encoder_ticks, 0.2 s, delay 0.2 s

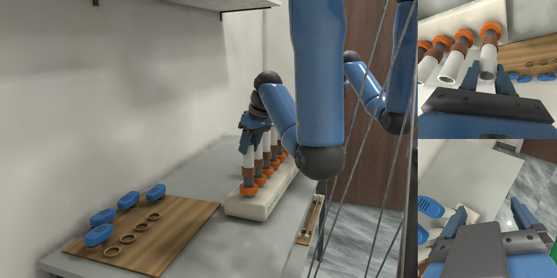R joints 24 -3 131 0 -82 0, 488 -398 314, 65 -29 -71, -40 -91 0, 94. L joints -24 -15 135 -10 -99 23, 379 125 229, 38 2 -93, -5 100 0, 35. Torso joints 768. Base. Camera -384 793 542, 80 -54 -27, -57 -82 -5
2323,2009,3537,2050,1110,2045,94,1779,1874,3579,1937,922,2313,35,768,0,0,2048

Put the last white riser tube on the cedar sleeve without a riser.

2323,2009,3538,2051,1109,2044,94,1779,1872,3576,1936,926,2313,49,768,0,0,2048
